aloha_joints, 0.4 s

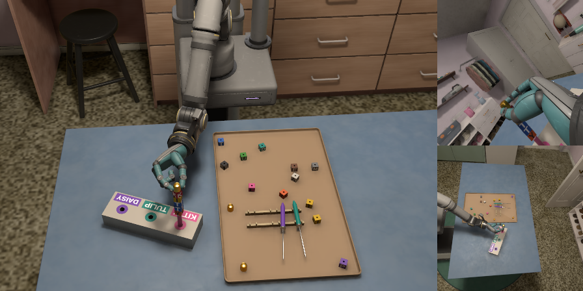R joints 1 35 -12 110 10 -51 89, 650 -119 1016, 95 31 -4, 31 -95 1, 3, tips 11 28 104, 13 51 105, 6 37 56. Torso joints 515. Base. Camera 1356 -87 1852, -70 6 -71, 8 100 0
[0.021, 0.603, -0.205, 1.911, 0.176, -0.897, 1.548, 0.04, 0.011, 0.028, 0.104, 0.013, 0.051, 0.105, 0.006, 0.037, 0.056, 0.515, 0.000, 0.000, 0.000]

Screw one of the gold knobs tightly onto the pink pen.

[-0.232, 0.834, -0.139, 1.474, 1.437, -1.226, 0.738, 0.00, 0.014, 0.037, 0.101, 0.015, 0.042, 0.102, 0.006, 0.037, 0.054, 0.515, 0.000, 0.000, 0.000]
